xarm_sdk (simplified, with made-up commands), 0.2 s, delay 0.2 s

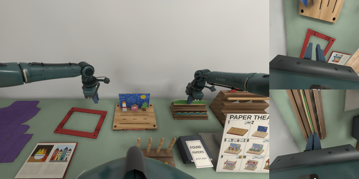R 569 -357 121, 0 0 -100, -100 0 0, 2. L 531 228 178, 0 0 -100, -100 1 0, 13. Base. Head 0 41. Camera 113 0 631, 75 0 -66, 0 -100 0
right.set_servo_cartesian([569.2, -357.4, 120.6, -179.8, 0.0, -90.1])
right.set_gripper_position(16)
left.set_servo_cartesian([530.9, 227.9, 178.1, -179.7, 0.1, -90.4])
left.set_gripper_position(104)
base.move(0.0, 0.0, 0.0)
head.move(0.1, 41.3)

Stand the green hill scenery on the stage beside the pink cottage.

right.set_servo_cartesian([560.6, -264.3, 163.2, -180.1, 0.1, -90.1])
right.set_gripper_position(0)
base.move(0.0, -0.1, 0.0)
